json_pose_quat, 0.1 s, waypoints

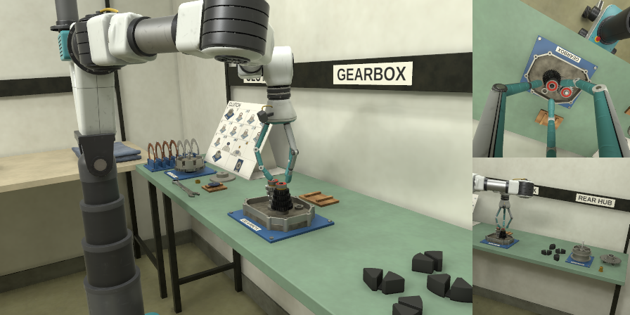R 426 -293 130, 2 1 -100, 5 100 1, 45, tips 0 -29 199, 25 15 200, -25 15 199. Base. Camera -118 -1145 416, 43 88 -22, 89 -45 -6
{"arm": {"position": [0.426, -0.293, 0.130], "rotation": [0.008, 0.023, 1.000, 0.007], "gripper": 0.045, "thumb": [0.000, -0.029, 0.199], "index": [0.025, 0.015, 0.200], "middle": [-0.025, 0.015, 0.199]}, "base": [0.000, 0.000, 0.000]}

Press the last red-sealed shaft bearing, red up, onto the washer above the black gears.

{"arm": {"position": [0.428, -0.302, 0.174], "rotation": [0.060, 0.067, 0.995, 0.048], "gripper": 0.067, "thumb": [0.000, -0.041, 0.199], "index": [0.035, 0.021, 0.200], "middle": [-0.036, 0.021, 0.199]}}
